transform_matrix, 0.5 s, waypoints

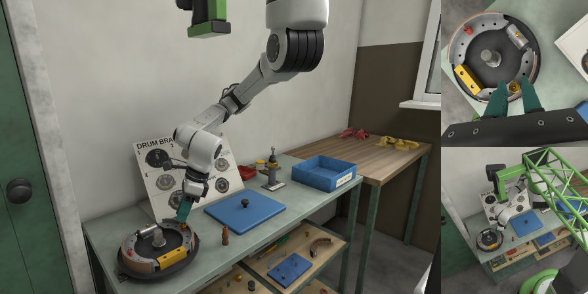R 524 242 902, 19 33 -92, 87 -49 0, 27. Base. Camera -78 554 1313, 76 -59 -29, -62 -78 -3
matrix: 0.454 0.871 0.191 0.524 0.804 -0.492 0.334 0.242 0.385 0.002 -0.923 0.902; gripper: 0.027
base: 0.000 0.000 0.000

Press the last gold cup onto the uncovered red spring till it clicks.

matrix: 0.634 0.705 0.319 0.623 0.629 -0.709 0.319 0.101 0.451 -0.002 -0.893 0.974; gripper: 0.030
